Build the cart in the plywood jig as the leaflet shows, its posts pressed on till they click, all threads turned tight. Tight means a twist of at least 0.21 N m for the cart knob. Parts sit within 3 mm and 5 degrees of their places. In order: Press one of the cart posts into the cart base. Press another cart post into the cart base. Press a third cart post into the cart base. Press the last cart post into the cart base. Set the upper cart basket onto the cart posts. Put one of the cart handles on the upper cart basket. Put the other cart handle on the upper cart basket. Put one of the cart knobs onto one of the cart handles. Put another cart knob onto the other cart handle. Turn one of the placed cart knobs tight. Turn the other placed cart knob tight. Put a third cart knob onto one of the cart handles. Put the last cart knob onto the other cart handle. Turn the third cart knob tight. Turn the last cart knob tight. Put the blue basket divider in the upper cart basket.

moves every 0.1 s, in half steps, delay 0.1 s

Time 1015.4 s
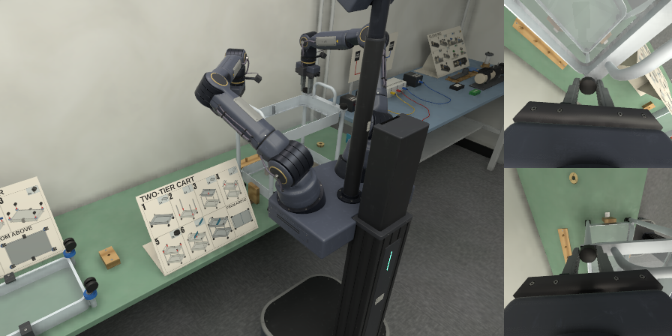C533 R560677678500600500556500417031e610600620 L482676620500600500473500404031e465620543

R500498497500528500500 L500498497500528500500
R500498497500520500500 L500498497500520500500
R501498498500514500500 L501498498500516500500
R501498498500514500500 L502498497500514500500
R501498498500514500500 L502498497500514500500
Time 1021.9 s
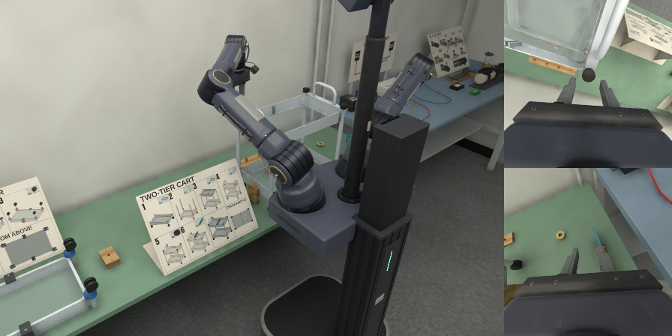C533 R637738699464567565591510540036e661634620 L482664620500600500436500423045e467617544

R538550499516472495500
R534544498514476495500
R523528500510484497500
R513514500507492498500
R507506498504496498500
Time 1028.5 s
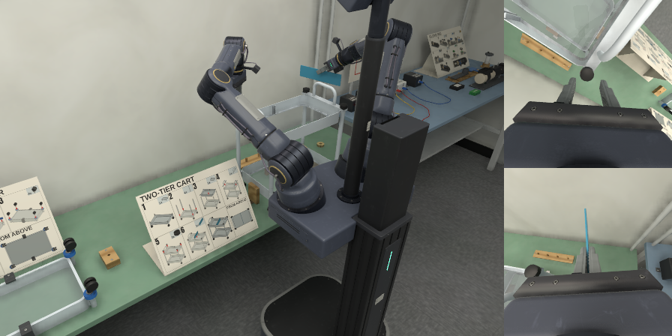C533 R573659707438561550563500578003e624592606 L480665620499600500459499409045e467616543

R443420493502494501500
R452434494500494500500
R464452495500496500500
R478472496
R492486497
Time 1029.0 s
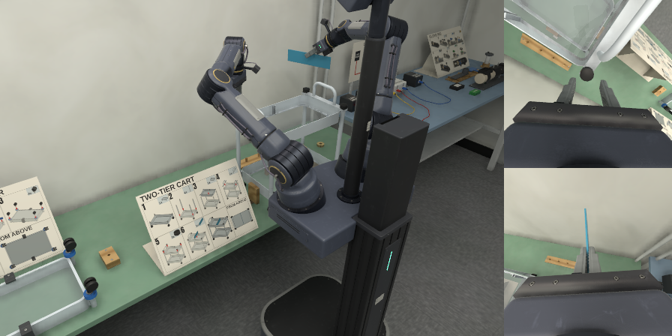C533 R560642706436561547559500581003e620590605 L480665620499600500459499409045e467616543

R498492496
hold
R500498497
hold
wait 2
R501500496
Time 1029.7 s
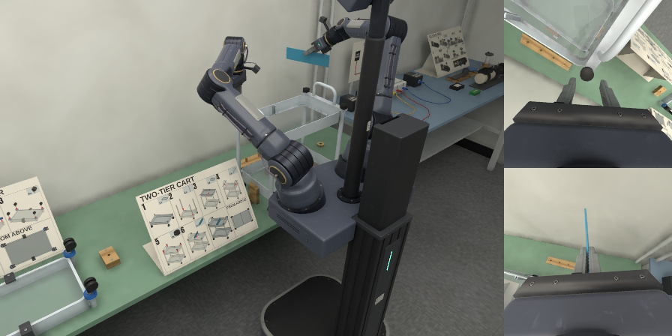C533 R560641706436561547559500581003e620590604 L480665620499600500459500409045e467616543

hold
hold
hold
B498502500
B493509500
B486520500
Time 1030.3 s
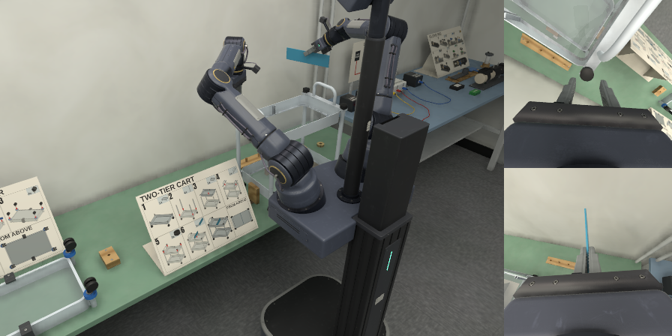C533 R560642706436561547559500581003e620590604 L480665620499600500459499409045e467616543

B479530500
R496492489 L497498490501500498500 B472538501
B467545501
B465548500
B463550500
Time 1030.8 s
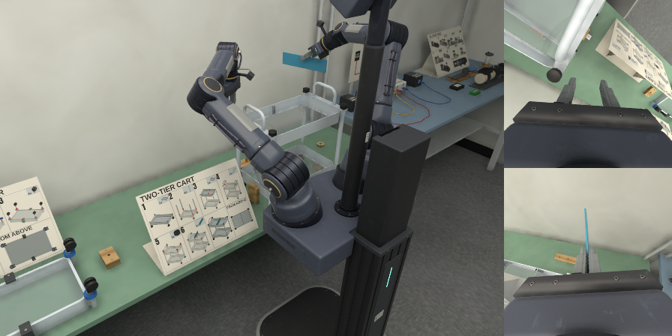C533 R552641682436560547559500581003e612590577 L473665595500600500459500409045e459616515

B464549501
B465549501
B468544500
B472538500
B479528500
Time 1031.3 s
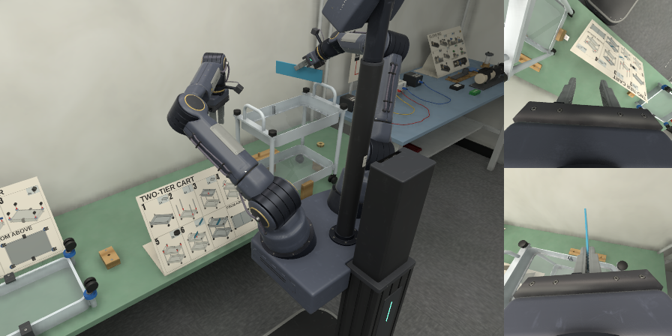C533 R542641651436560547559500581003e602590549 L463665565500600500459500409045e450616487

B487518500
B494508500
hold
hold
hold
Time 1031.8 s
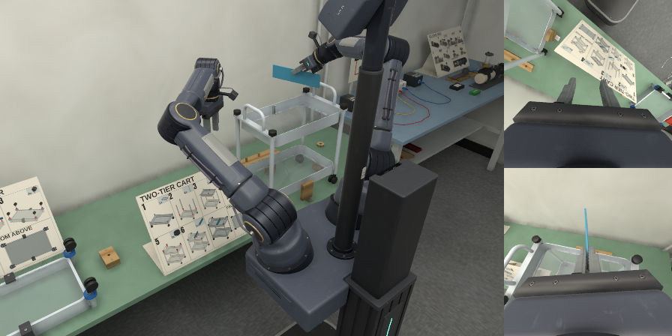C533 R540642644436561547559500581003e601590543 L461665558500600500459500409045e448616481

hold
hold
L500498497
hold
hold
R499506492500502500500
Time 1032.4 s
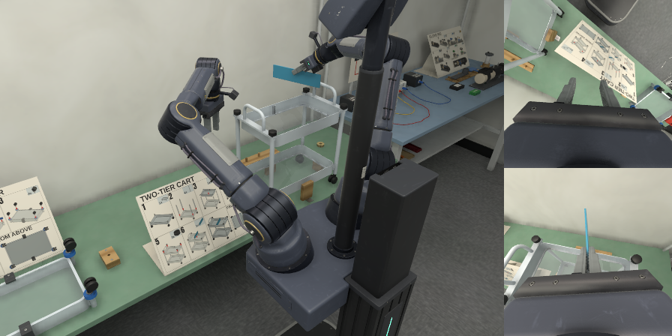C533 R540641644436561547559500581003e601590543 L461665558500600500459500409045e448616481

R496516485500506500500
R494532475500512500500
R491548466500518500500
R488562456500522500500
R488568453500526500500
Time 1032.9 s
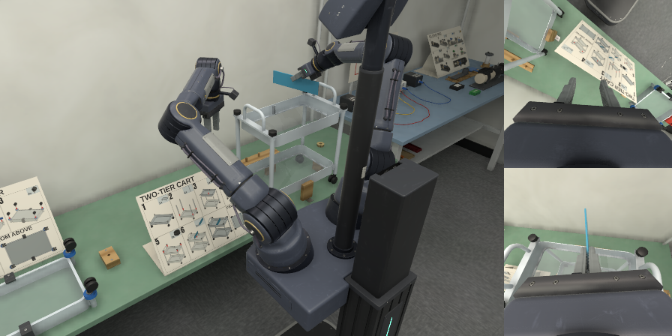C533 R539650639441560553567500574003e602588538 L461665558500600500459500409045e448616481

R488564456501524498500
R490556460501520498500
R494540471500514500500
R498522483500508500500
R500508490
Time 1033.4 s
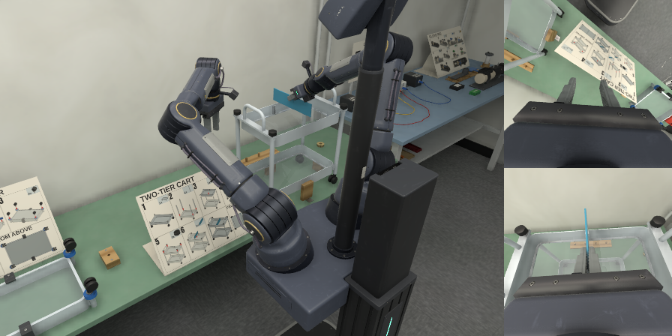C533 R536665630451560563579500561003e600586536 L461665558500600500459500409045e448616481

R499502494
hold
hold
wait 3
R502500497
R502500497500502500500
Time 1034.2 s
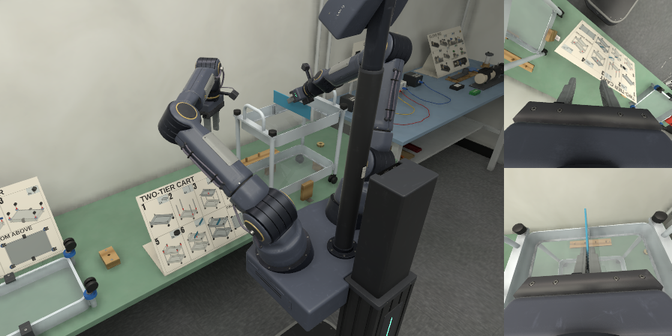C533 R536666629452560564580500560003e599586536 L461665558500600500459500409045e448616481

R504502498
R504504495
R504506495
R502508497
R501510498
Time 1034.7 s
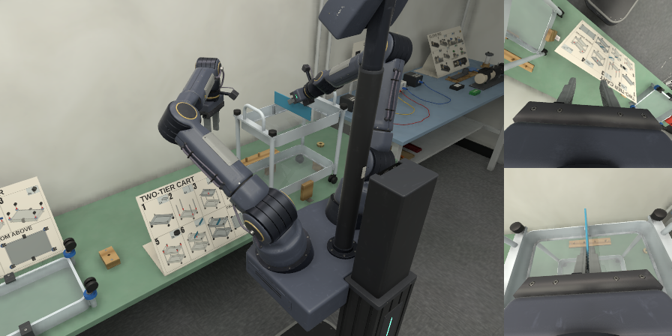C533 R537667628453560564580500559003e600587537 L461665558500600500459500409045e448616481

R500510497
R501508498
R502506497
hold
hold
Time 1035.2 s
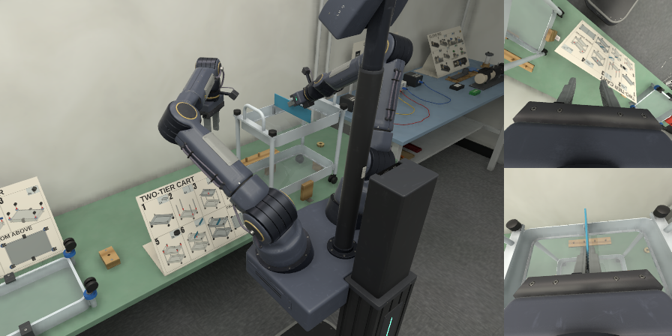C533 R537670629453560564580500559003e601588539 L461665558500600500459500409045e448616481

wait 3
R500498497
R500492497
R501486498
R501484498
R501488498
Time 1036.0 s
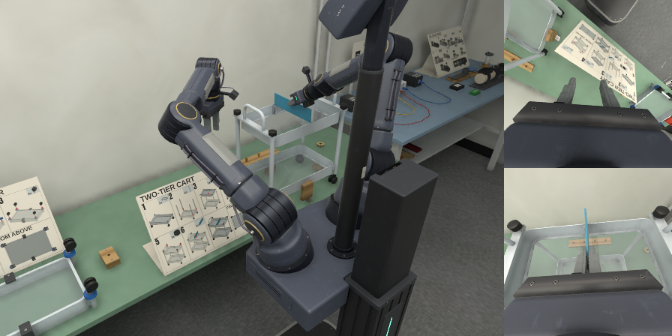C533 R537668629453561564580500559003e600587537 L461665558500600500459500409045e448616481

R501496498502498501500
R500502497
R502506497
R501506496
R500508497
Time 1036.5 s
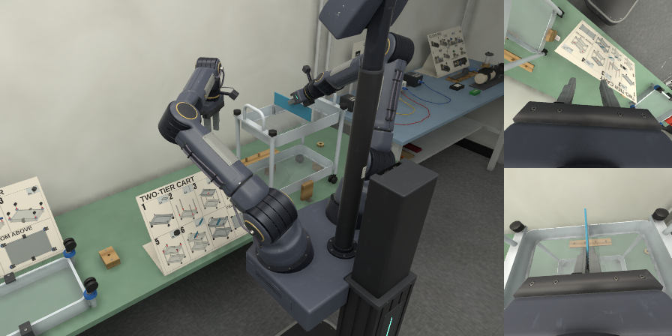C533 R537668629452560564580500560003e602588538 L461665558500600500459500409045e448616481

R501508498
R500506497
hold
hold
hold
hold
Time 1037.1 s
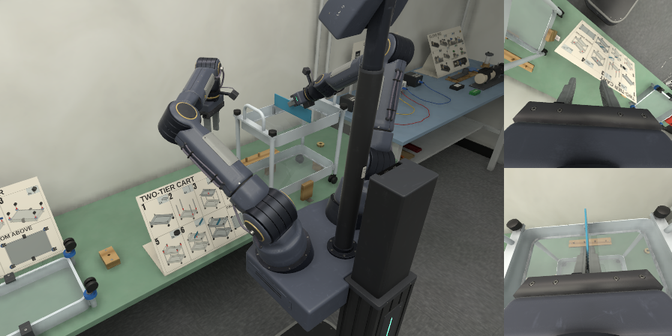C533 R537670629452560564580500560003e602588539 L461665558500600500459500409045e448616481

hold
R500498497
R500492497
R501486498
R502482497500502500500
R499488494
R496496495
